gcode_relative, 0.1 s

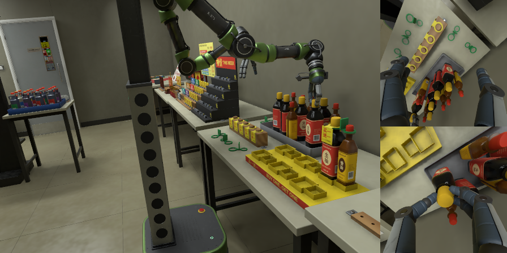R 657 -293 242, 0 0 -100, 33 94 0, 20, tips 0 -18 144, 12 19 146, -12 20 146. L 523 147 351, 0 0 -100, 80 60 0, 126, tips 0 75 145, 12 -74 147, -12 -74 147. Base. Camera -83 -1357 536, 14 95 -29, 98 -17 -10

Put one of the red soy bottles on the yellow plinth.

T1 G91 G1 X-2.8 Y-2.8 Z7.8 A0.0 B0.0 C0.0 S5.0
T1 M100 (thumb) 0.0 1.0 -2.0
T1 M100 (index) 0.0 -1.2 -2.0
T1 M100 (middle) 0.0 -1.2 -2.0
